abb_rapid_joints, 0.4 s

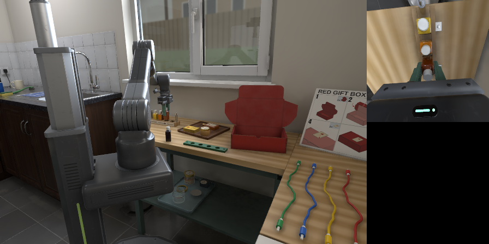R joints -73 64 46 0 69 -57, 327 636 836, 0 0 -100, 77 64 0, 28. Torso joints 423. Base. Camera -2 -811 1208, 28 92 -28, 95 -31 -3
MoveAbsJ [-72.6,64.3,46.5,-0.1,69.3,-57.4], vmax, fine, tool0;
g_MoveTo 28.4;
Set_torso [423.2];
Set_base [0.0,0.0,0.0];

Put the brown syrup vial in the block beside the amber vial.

MoveAbsJ [-72.5,64.2,46.8,-0.1,69.0,-57.5], vmax, fine, tool0;
g_MoveTo 18.6;
Set_base [0.0,-0.1,0.0];
